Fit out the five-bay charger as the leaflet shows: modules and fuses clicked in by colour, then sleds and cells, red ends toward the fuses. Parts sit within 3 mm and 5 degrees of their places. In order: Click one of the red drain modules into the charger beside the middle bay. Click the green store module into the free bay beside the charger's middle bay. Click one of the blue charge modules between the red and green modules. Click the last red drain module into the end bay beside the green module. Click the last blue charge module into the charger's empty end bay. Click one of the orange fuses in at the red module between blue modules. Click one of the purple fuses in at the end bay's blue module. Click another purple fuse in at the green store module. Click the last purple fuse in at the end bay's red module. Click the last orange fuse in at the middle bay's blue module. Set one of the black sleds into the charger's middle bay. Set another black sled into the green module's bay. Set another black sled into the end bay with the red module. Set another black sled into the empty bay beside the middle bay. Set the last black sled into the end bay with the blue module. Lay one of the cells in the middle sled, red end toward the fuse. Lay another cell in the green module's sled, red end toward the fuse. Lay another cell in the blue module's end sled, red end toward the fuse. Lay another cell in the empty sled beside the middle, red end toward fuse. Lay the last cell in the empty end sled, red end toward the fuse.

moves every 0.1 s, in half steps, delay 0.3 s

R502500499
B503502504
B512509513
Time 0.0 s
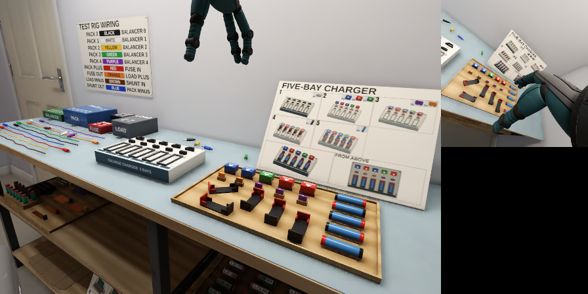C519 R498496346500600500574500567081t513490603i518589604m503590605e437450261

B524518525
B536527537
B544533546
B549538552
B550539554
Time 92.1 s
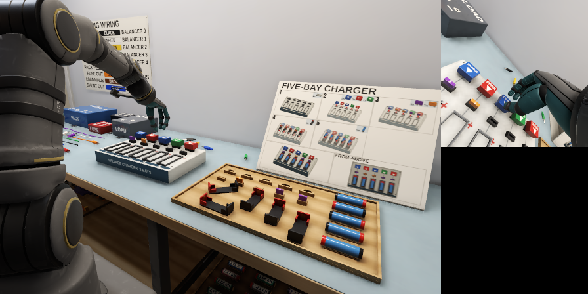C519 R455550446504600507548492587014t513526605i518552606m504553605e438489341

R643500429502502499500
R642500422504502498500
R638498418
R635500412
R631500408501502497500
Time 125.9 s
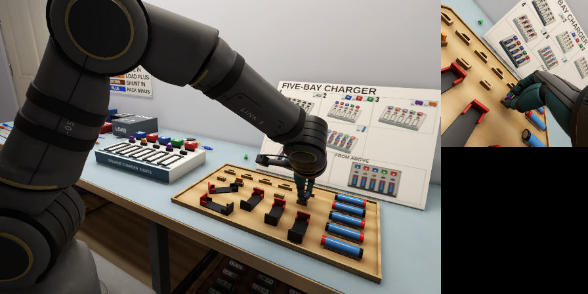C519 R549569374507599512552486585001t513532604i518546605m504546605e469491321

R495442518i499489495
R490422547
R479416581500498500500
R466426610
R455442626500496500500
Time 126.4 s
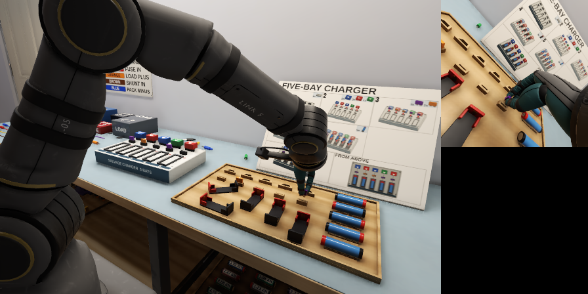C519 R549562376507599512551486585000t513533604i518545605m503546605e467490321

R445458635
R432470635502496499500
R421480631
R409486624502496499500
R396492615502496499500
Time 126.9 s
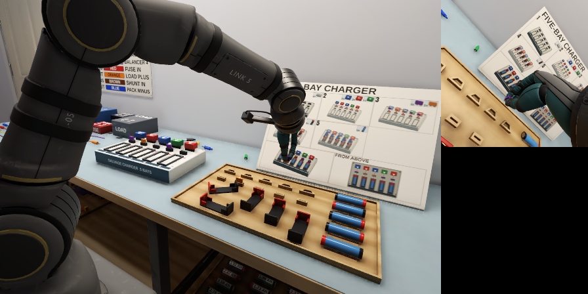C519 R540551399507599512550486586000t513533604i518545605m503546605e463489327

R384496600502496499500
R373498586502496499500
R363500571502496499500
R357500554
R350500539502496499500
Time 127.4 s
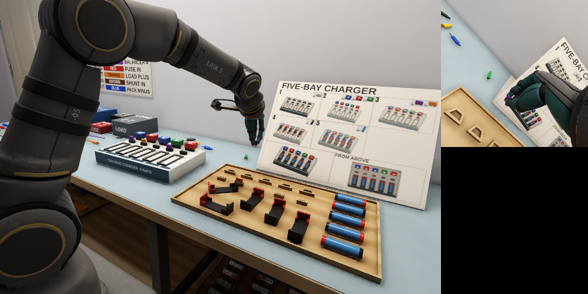C519 R521550421508599513548485587000t513533604i518545605m503546605e458489333

R349498524
R348504511501496502500
R349512500501496502500
R366526494
R394542491
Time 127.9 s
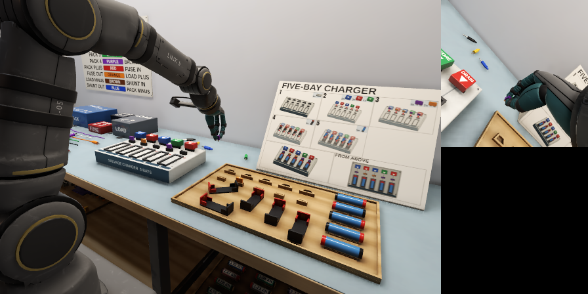C519 R492550428508599514546484588000t513533604i518545605m503546605e447486330

R430544494500498500500
hold
hold
hold
R499502498
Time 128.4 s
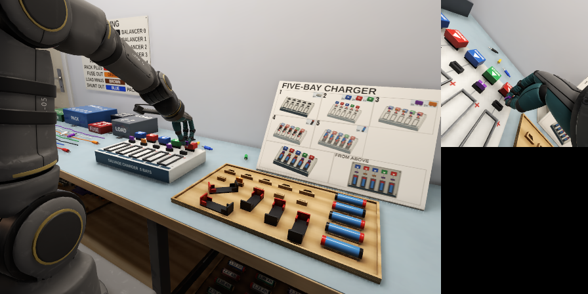C519 R473556427508599515544484588000t513533604i518545605m503546605e443485326

hold
hold
hold
R502504499500506500500
R504506498502512499500
R504508498502512499500
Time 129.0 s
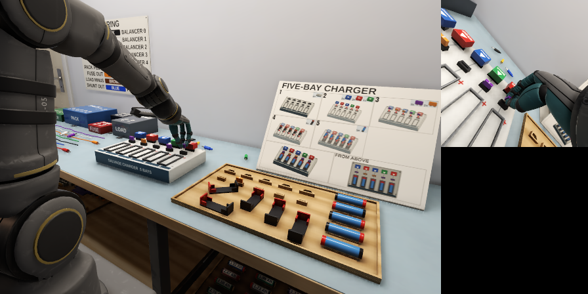C519 R472557427507599514544484588000t513533604i518545605m503546605e443485326

R502508499
R503508501
R501508502500502500500
R503508501
R502508499
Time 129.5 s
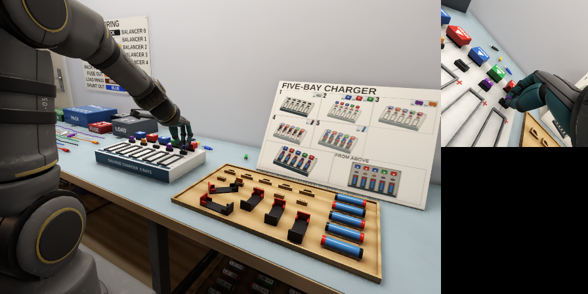C519 R472558427509599515549483586000t513533604i518545605m503546605e443485326

hold
hold
hold
R501512502t503520492i498486494m500494497
R501518502t505532482i498478488m501489494
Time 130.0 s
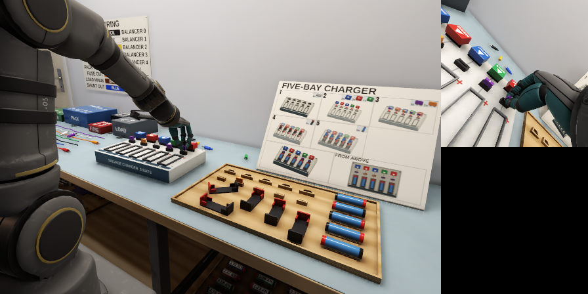C519 R472559427509598515549483585000t513533604i518545605m503546605e443485327

R500524500t507539473i498472482m501486492
R502528499t508539473i501472482
R503532501
R504536500t507539473
R504536500
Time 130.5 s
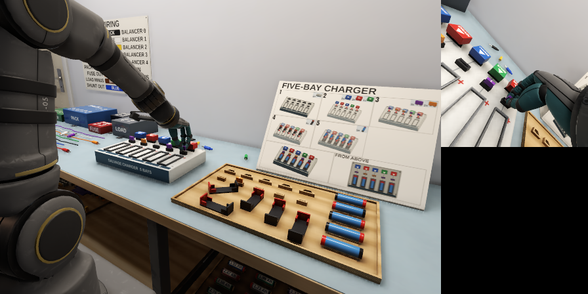C519 R472559427509598516549482585000t513534604i517545605m504546604e443485327

hold
R503520501
R504510500
R504506500
hold
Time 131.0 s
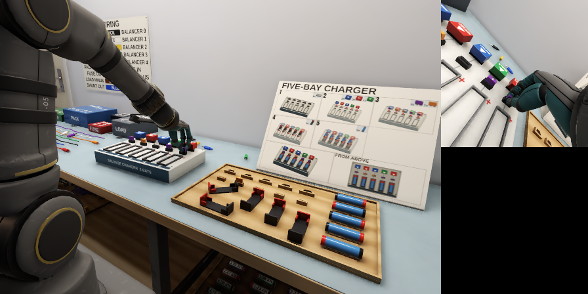C519 R472561427509598516549481585000t512535603i517545605m504546604e443485328

hold
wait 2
R505504497t505531482i498478488m500489495
R505502497t501512496i499492497m500496499
Rt500499500i500501500m500501500
Rt500499500i500501500
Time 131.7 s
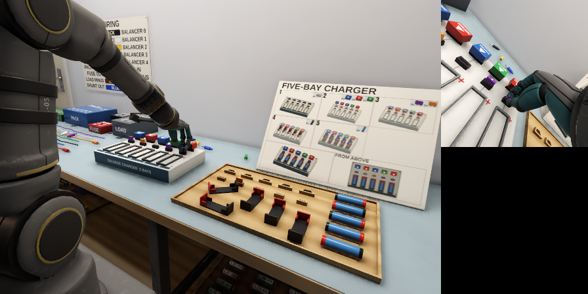C519 R472560427509598515549482585000t513535603i517545605m504546604e443485327

Rt500499499i500502499m500502499
R504500500t500498499i500502499m500502499
R503484501t500495500i500504500m500505500
R503470501498500501500t500494500i500505500
R502466504491496504500t500496501i500503501m500502501
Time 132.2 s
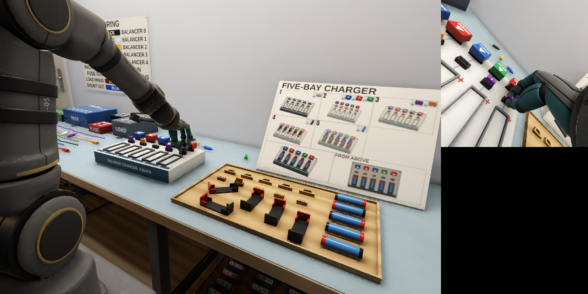C519 R472561427509599515549483585004t513532604i518548605m504549605e443485327

R501474506483492511500
R499486507483492511500
hold
hold
hold
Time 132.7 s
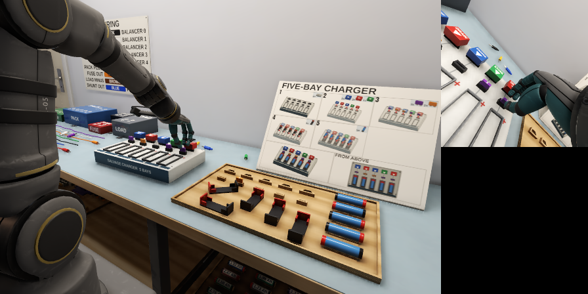C519 R472556427506599510548488587013t513526604i517552606m504552605e443485328

hold
hold
R517484503
R536468505
R575462508502502499500
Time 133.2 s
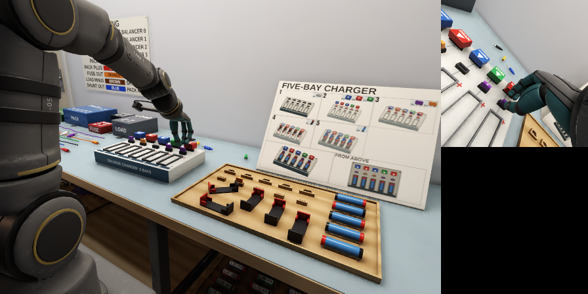C519 R472556428504600506546493588013t513526604i517552606m504552605e444485328

R609468505504502498500
R635478495504504498500
R644488477505504497500
R640496450
R628502425505504497500
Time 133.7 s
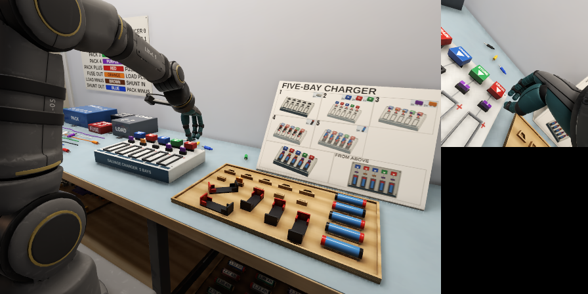C519 R485550429504600507547491588013t513526604i517552606m504552605e446486330

R609512399504504498500
R587522380504506498500
R563540372503504496500
R542558375503504496500
R525570401503504496500
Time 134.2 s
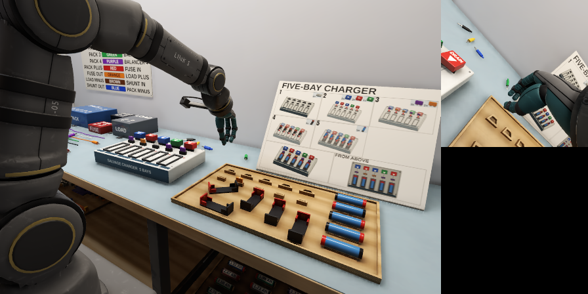C519 R509551415505599510550489586013t513526604i517552606m504552605e450485327

R513574431
R506556462
R503534483500502500500
hold
hold
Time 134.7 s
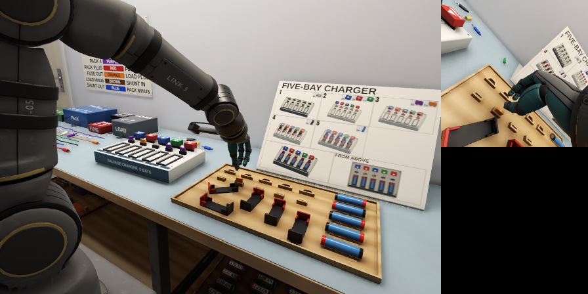C519 R514563397507599512551486585013t513526604i517552606m504552605e447484322

hold
hold
R502506499
R503514501
R503520501
R501522502
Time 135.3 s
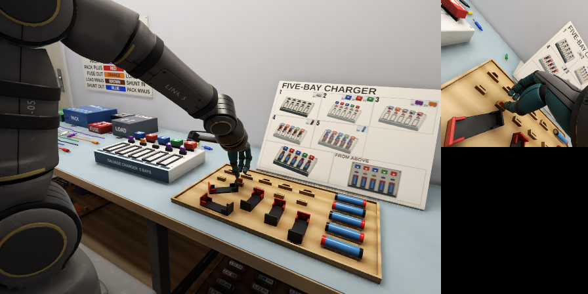C519 R514565396507599512552486584013t513526604i517552606m504552605e448485322

R500518500
R500514500
R500510500
hold
hold
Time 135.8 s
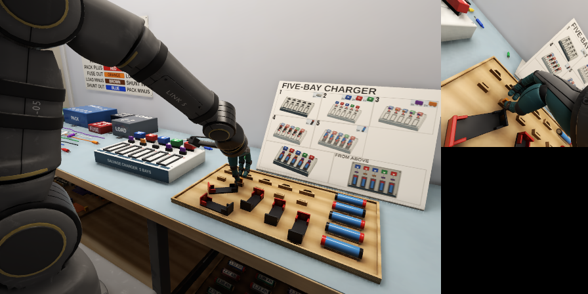C519 R514568396507599512552486584013t513527604i517552606m504552605e449485323

hold
Rt500499500
hold
Rt500502500i500496499m500497500
Rt500504500i500493499m500495500
Ri500494500m500495500
Rt500504500i500495500m500495500
Rt500504500i500495500m500495500
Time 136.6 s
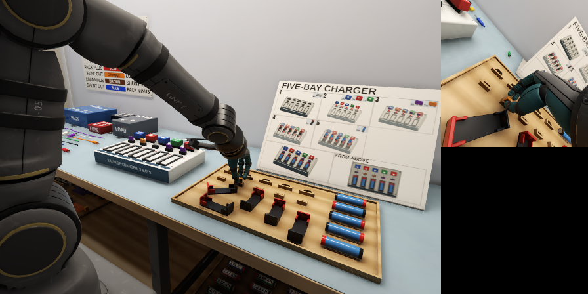C519 R514569396507599512552486584011t513528604i517550605m504551605e450485323

Rt500499500i500497500m500495500
Rt500504499i500497499m500499499
Rt501511496i500494497m500499498
Rt502518493i499491495m500498497
Rm500497498
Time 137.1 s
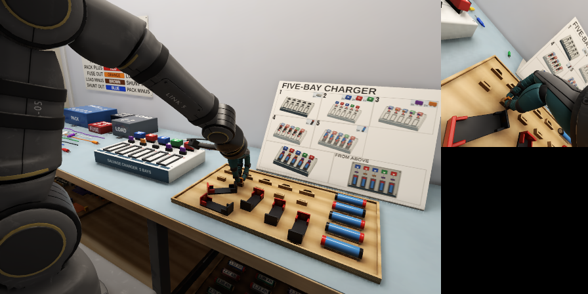C519 R514569396507599512552486584003t513529605i518545606m504544606e450485323

R503496501i499490496m500496498
R501478502
R502456508
R496430533500498500500
R488418563
